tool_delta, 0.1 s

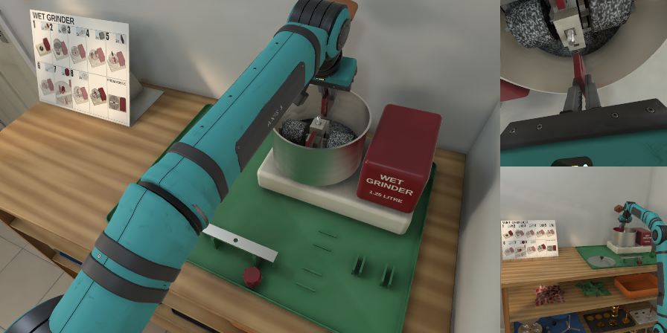R 128 462 606, 21 89 41, -89 0 46, 7. Base. Camera 667, -8 75 66, 99 10 0

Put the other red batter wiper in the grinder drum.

R510501517500500500493
